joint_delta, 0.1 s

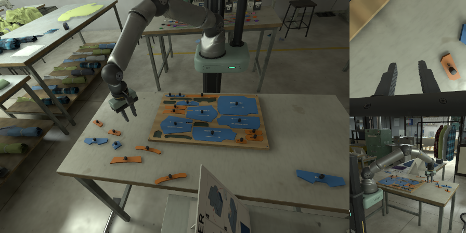R joints 47 56 26 69 -24 60 -74, 588 -352 67, 0 0 -100, 82 -58 0, 33. Torso joints 523. Base. Camera 1103 19 616, -68 -21 -71, -18 98 -12

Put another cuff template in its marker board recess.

R501501500498500500499500 B500495500
